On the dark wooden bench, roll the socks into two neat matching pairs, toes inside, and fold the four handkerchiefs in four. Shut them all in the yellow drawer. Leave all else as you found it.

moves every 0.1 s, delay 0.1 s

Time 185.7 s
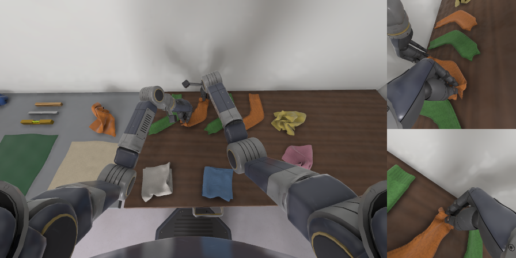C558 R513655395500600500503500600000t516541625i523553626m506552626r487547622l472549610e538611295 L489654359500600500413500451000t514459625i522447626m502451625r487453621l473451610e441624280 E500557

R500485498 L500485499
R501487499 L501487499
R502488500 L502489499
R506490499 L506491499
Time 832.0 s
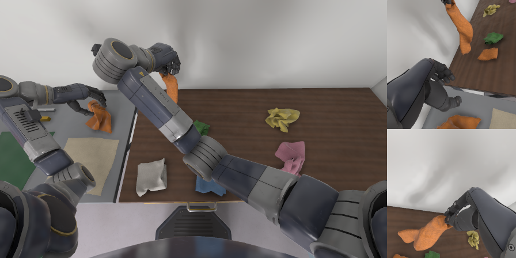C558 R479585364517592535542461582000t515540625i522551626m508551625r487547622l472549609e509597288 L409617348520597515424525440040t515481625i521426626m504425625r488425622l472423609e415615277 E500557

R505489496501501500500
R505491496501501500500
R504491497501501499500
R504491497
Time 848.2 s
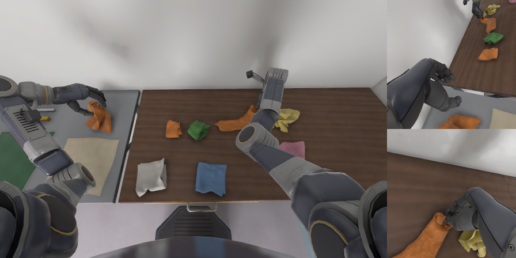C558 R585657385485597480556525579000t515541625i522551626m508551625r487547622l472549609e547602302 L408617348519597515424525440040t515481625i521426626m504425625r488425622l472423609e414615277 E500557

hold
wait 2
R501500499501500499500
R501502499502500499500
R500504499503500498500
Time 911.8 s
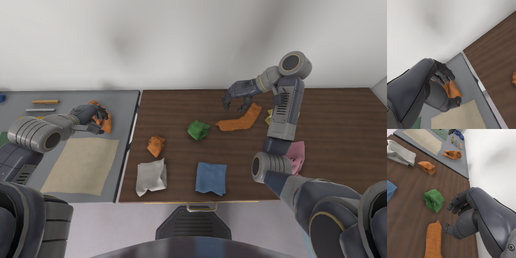C557 R540619349495600501404494526030t515524624i522570626m504569625r488570621l473572610e559617287 L415621333500598520501520402040t515481625i521426625m504426625r488425622l473423609e383591227 E500557

hold
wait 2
L502500498
L503500498
hold
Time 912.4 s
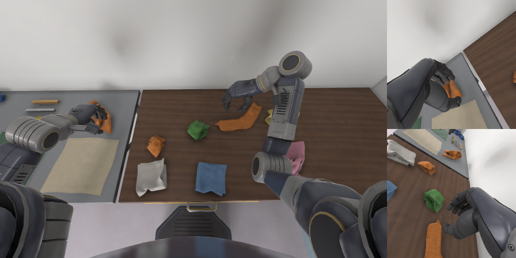C557 R541619349495600501404494526030t515524624i522570626m504569625r488570621l473572610e559617287 L416621333500598520501520402040t515481625i521426625m504426625r488425622l473423609e383591227 E500557

hold
hold
R493500499t501503499i499497499r500497500l500497500e502501499
R485501499t501514497i499492498m500497499e503501498
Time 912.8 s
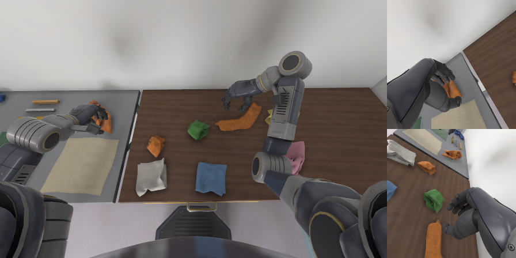C557 R539619349495600501404494526029t515525624i521569625m504569625r488569621l473571610e560617287 L416621333500598520501520402040t515481625i521426625m504426625r488425622l473423609e383591227 E500557

R483502499500501499500t500503499i500498499m500499500e500502497
R482502499t501513496i500493498m500496499
R481502498500501500500t500495502i500502501m500499501
R480503498t500503500i500499500m500499500
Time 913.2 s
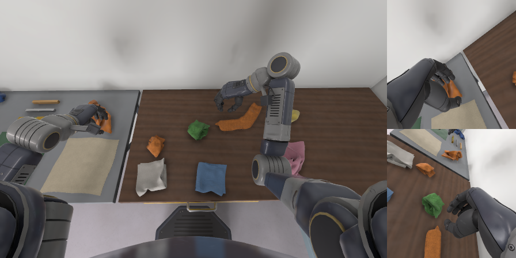C557 R531620349496600501404495528014t516535622i521563624m504566624r488567621l473569610e558618286 L416621333500598520501520402040t515481625i521426625m504426625r488425622l473423609e383591227 E500557

R479503499500501500500t499492503i500504502m500500501
R478503499499502500500i500502501
R477504499t500495501
R476505498500501500500t500498500
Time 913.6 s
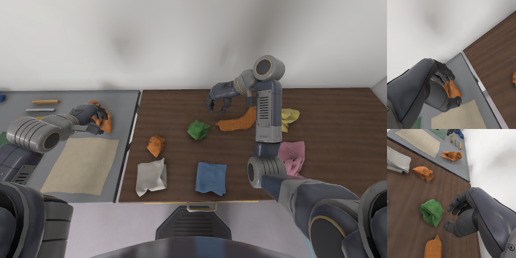C557 R521622349496600500405496530023t515528625i521566625m504566625r488567621l473569610e555619285 L416621333500598520501520402040t515481625i521426625m504426625r488425622l473423609e384591227 E500557

R474505498500501500500
R473505498500502500500
R472506499500502500500
R470507499500502500500
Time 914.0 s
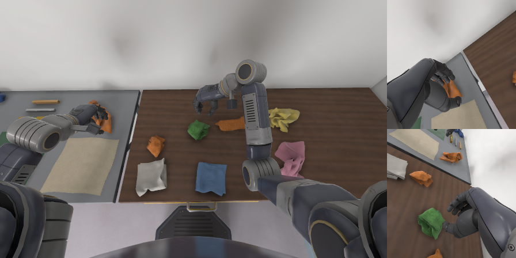C557 R509624349496600500405497532024t515527624i521566625m504566625r488567621l473569610e551619284 L416621333500598520501520402040t515481625i521426625m504426625r488425622l473423609e384591227 E500557

R470508498500502499500
R470508498500502499500
R470509498500502500500
R470510499500502500500
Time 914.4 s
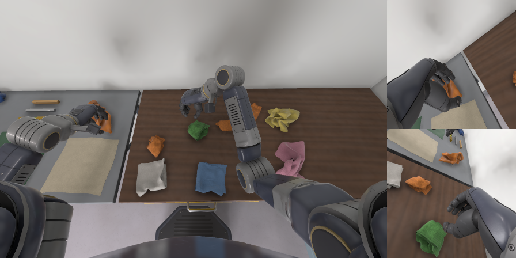C557 R495628348498600499406498535024t515527624i521566625m504566625r488567621l473569610e547619284 L416621333500598520501520402040t515481625i521426625m504426625r488425622l473423609e384591227 E500557

R471511499499503500500
R472511498500503500500
R474512498500502500500
R475513498500502500500
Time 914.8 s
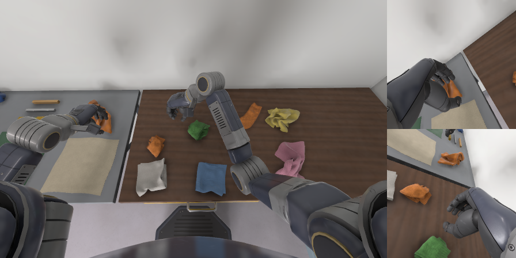C557 R482634348498600498408499538024t515527624i521566625m504566625r488567621l473569610e543619284 L416621333500598520501520402040t515481625i521426625m504426625r488425622l473423609e384591227 E500557

R477513498500503500500
R480513498499503500500
R482514498
R483515497500502500500
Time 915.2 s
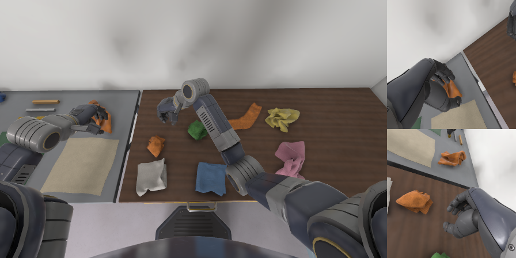C557 R472640348499600497409500541024t515527624i521566625m504566625r488567621l473569610e539618283 L416621333500598520501520402040t515481625i521426625m504426625r488425622l473423609e384591227 E500557

R485517496
R486518496500501500500
R488518495500502500500
R489518495
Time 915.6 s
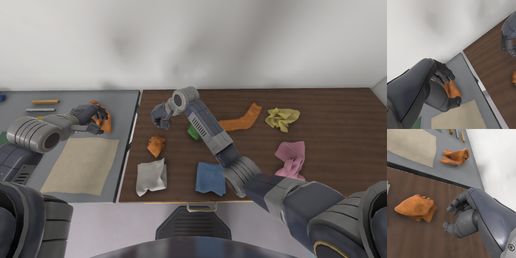C557 R466648347499600496410501544024t515527624i521566625m504566625r488567621l473569610e537619282 L416621333500598520501520402040t515481625i521426625m504426625r488425622l473423609e384591227 E500557

R491517495500501501500
R493514496500501501500
R496512496
R498511496501501500500
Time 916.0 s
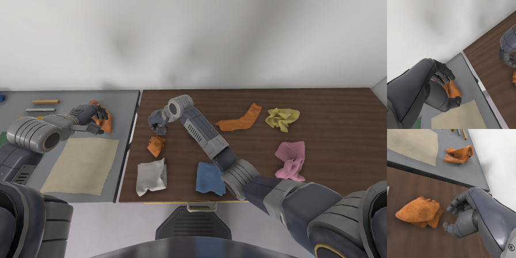C557 R462655345499600496411501545024t515527624i521566625m504566625r488567621l473569610e537620280 L416621333500598520501520402040t515481625i521426625m504426625r488425622l473423609e384591227 E500557

R499509496
R499508496
R499506496
R500505496
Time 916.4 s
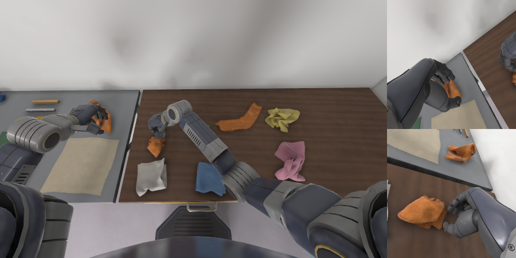C557 R461659344499600497411500546024t515527624i521566625m504566625r488567621l473569610e537621279 L416621333500598520501520402040t515481625i521426625m504426625r488425622l473423609e384591227 E500557

R500504497
R500504497
R500503496
R500503496
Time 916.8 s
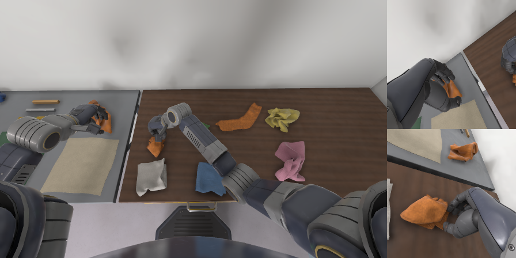C557 R461661343499600497411500546024t515527624i521566625m504566625r488567621l473569610e537621278 L416621333500598520501520402040t515481625i521426625m504426625r488425622l473423609e384591227 E500557

R499502497
R499501497
R500501497
R500501497
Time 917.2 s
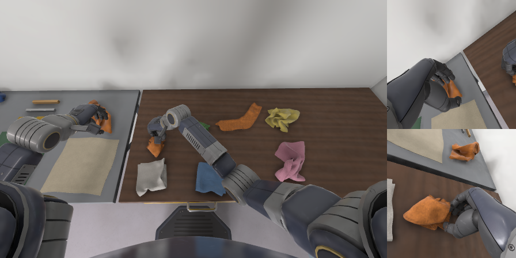C557 R460662342499600497411500546024t515527624i521566625m504566625r488567621l473569610e537622277 L416621333500598520501520402040t515481625i521426625m504426625r488425622l473423609e384591227 E500557

hold
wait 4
R502499499
hold
hold
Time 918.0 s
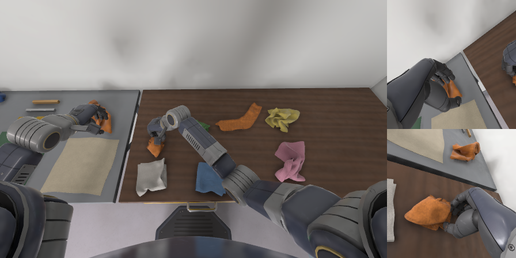C557 R460662341499600497411500546024t515527624i521566625m504566625r488567621l473569610e537622277 L416621333500598520501520402040t515481625i521426625m504426625r488425622l473423609e384591227 E500557

hold
R501500499
R501501499
R501502499
R501503499
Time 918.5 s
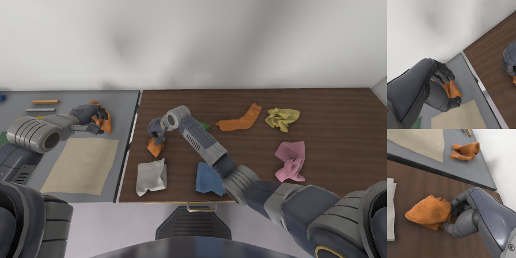C557 R461663341499600497411500546024t515527624i521566625m504566625r488567621l473569610e537622277 L416621333500598520501520402040t515481625i521426625m504426625r488425622l473423609e384591227 E500557

R501503499
R501502499
hold
R501503499
hold
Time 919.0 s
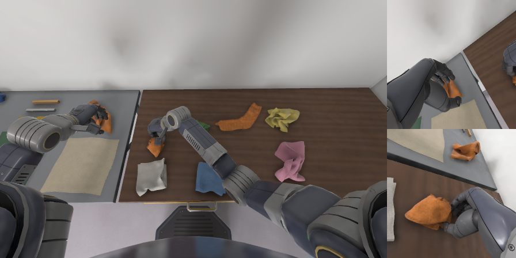C557 R460663342499600497411500546024t515527624i521566625m504566625r488567621l473569610e537622277 L416621333500598520501520402040t515481625i521426625m504426625r488425622l473423609e384591227 E500557

Rm500501500
Ri500501500
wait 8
Rt500504500i500497500m500497500r500496500l500496500
Rt500505500i500496500m500496500l500495500
Rt500505500i500496500m500496500r500495500l500495500
Rt500505500i500495500m500495500r500495500l500494500
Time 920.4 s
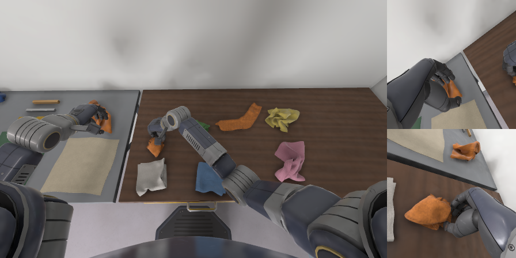C557 R460663342499600497411500546017t515530625i521563625m504563625r488563621l473564610e537622277 L416621333500598520501520402040t515481625i521426625m504426625r488425622l473423609e384591227 E500557

Rt500505500i500496500m500495500r500495500l500494500
Rt500505500i500495500m500495500r500495500l500494500
R501502498t500506500i500495500m500495500r500495500l500494500
Rt500506500i500495500m500495500r500495500l500494500
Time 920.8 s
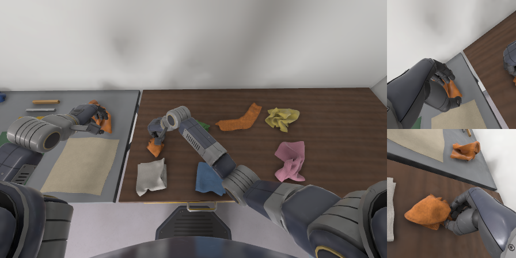C557 R460663342499600497411500546007t515535625i521557625m504556625r488556622l472557610e537622277 L416621333500598520501520402040t515481625i521426625m504426625r488425622l473423609e384591227 E500557

Rt500506500i500495500m500495500r500495500l500494499
R501503499t500507499i500494500m500495500r500495500l500494499
Rt500508499i500494499m500495500r500495500
Rt500503499i500493498m500494500r500495500
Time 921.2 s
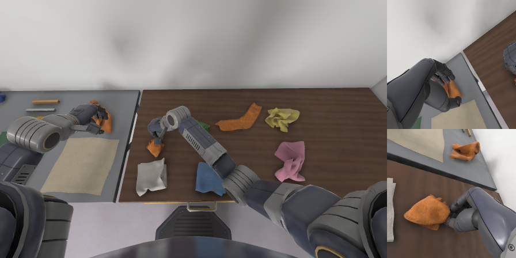C557 R460663342498600497411500546000t515538626i521553626m504551626r488550622l472549609e537622277 L416621333500598520501520402040t515481625i521426625m504426625r488425622l473423609e384591227 E500557

Rt501512496i499493497m500497498r500497500
R502503498t503528489i498485494m501493496
Rt505541479i498478490m501490494
Rt506543476i498475488m501489493
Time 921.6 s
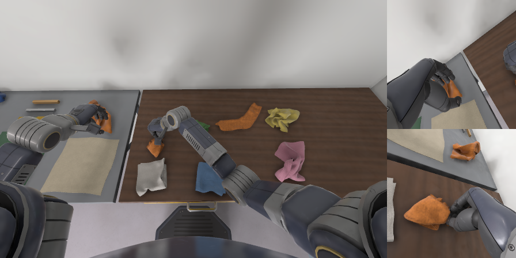C557 R460663341499600497411500546000t514540625i519552626m504550626r488547622l472549609e537622277 L416621333500598520501520402040t515481625i521426625m504426625r488425622l473423609e384591227 E500557

hold
Rm500488493
hold
R501503498
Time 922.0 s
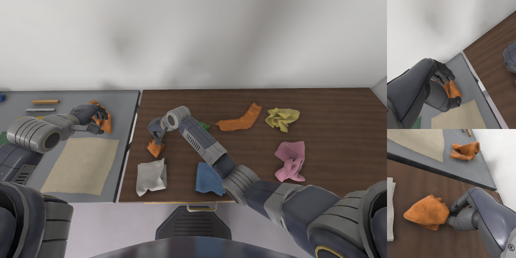C557 R460663342498600497411500546000t516540625i522551626m508551626r488547622l472549609e537622277 L416621333500598520501520402040t515481625i521426625m504426625r488425622l473423609e384591227 E500557

R501503498499500500500
hold
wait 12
R501502498500500500500
R501500498501500500500
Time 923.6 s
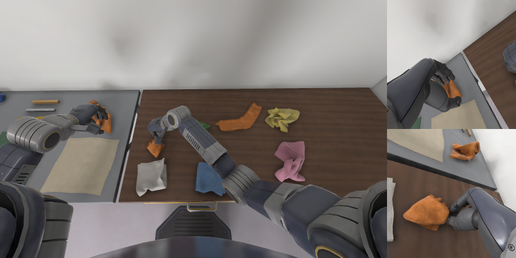C557 R460663342498600497411500546000t516540625i522551626m508551626r488547622l472549609e537622277 L416621333500598520501520402040t515481625i521426625m504426625r488425622l473423609e384591227 E500557

R502498499501500499500
R502496500502500499500
R502493500502500499500
R502491500502500499500
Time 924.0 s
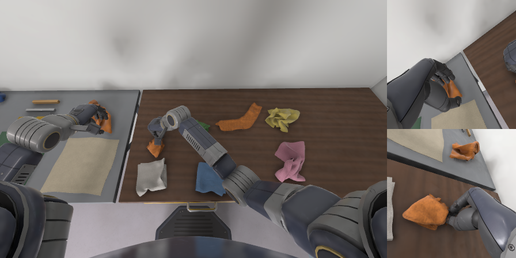C557 R461662342500600499411500546000t516540625i522551626m508551626r488547622l472549609e537622276 L416621333500598520501520402040t515481625i521426625m504426625r488425622l473423609e384591227 E500557

R501490501503500499500
R501491501503500499500
R501491500502500499500
R502492500502500499500
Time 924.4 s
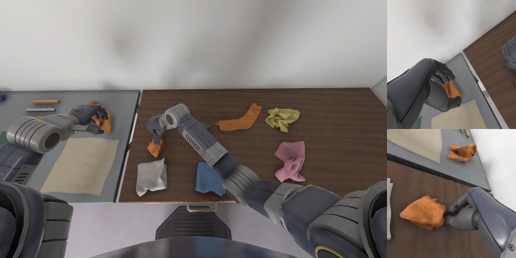C557 R461658343502600502411500546000t516540625i522551626m508551626r488547622l472549609e537622277 L416621333500598520501520402040t515481625i521426625m504426625r488425622l473423609e384591227 E500557

R502494501
R501496500501500500500
hold
R501499499
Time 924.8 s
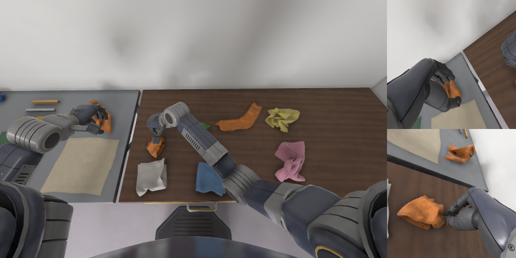C557 R461656343502600504411500546000t516540625i522551626m508551626r488547622l472549609e537622277 L416621333500598520501520402040t515481625i521426625m504426625r488425622l473423609e384591227 E500557

hold
hold
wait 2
R501496499501500499500
R501493498502500499500
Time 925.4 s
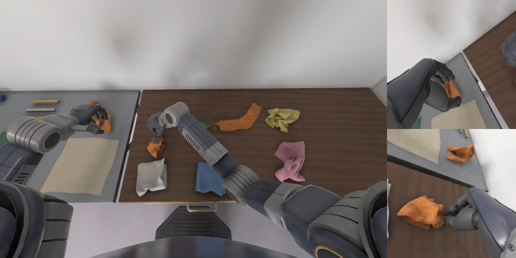C557 R462656343503600505411500546000t516540625i522551626m508551626r488547622l472549609e537622277 L416621333500598520501520402040t515481625i521426625m504426625r488425622l473423609e384591227 E500557

R500491498503500499500
R500491498503500499500
R501491498503500498500
R501491498503500498500
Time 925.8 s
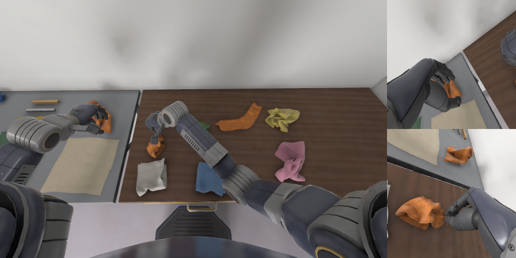C557 R462652343505599509411500546000t516540625i522551626m508551626r488547622l472549609e537622277 L416621333500598520501520402040t515481625i521426625m504426625r488425622l473423609e384591227 E500557

R501490498504500499500
R501489498504500498500
R501488498504500498500
R501488498504500498500
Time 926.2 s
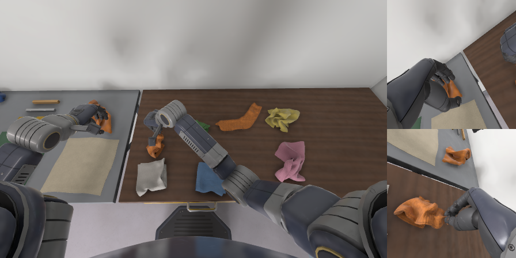C557 R462647343508599515411500546000t516540625i522551626m508551626r488547622l472549609e537622277 L416621333500598520501520402040t515481625i521426625m504426625r488425622l473423609e384591227 E500557

R501487498504500498500
R501486498505500498500
R502485498505500497500
R502485498505500497500
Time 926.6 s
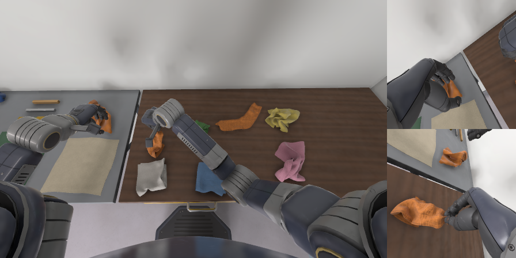C557 R462642342511597521411500546000t516540625i522551626m508551626r488547622l472549609e536621277 L416621333500598520501520402040t515481625i521426625m504426625r488425622l473423609e384591227 E500557

R502483498506500497500
R502483498506500497500
R502482498505500497500
R502481499505501497500
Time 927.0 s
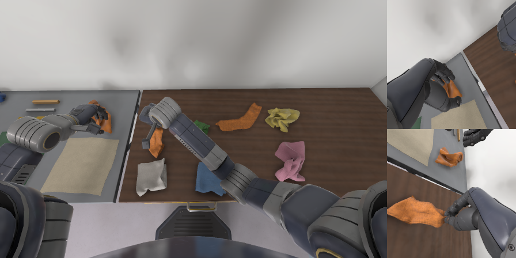C557 R463634342516594529411500546000t516540625i522552626m508551626r488547622l472549609e535620278 L416621333500598520501520402040t515481625i521426625m504426625r488425622l473423609e384591227 E500557

R502480499504501498500
R503479499504502498500
R504478499504502498500
R503477499504502498500
